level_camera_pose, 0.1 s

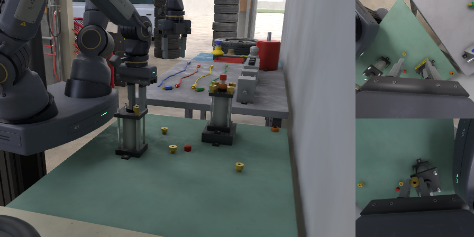R -112 310 1000, 0 100 0, -88 0 48, 22. L -9 200 1283, 0 100 0, 88 0 47, 60. Base. Camera 473, 1 33 95, 100 -3 0
R472577500500600500412500548022 L498550571500600500588500547060 B500500500

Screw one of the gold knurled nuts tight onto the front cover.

R472578500500600500448500585001
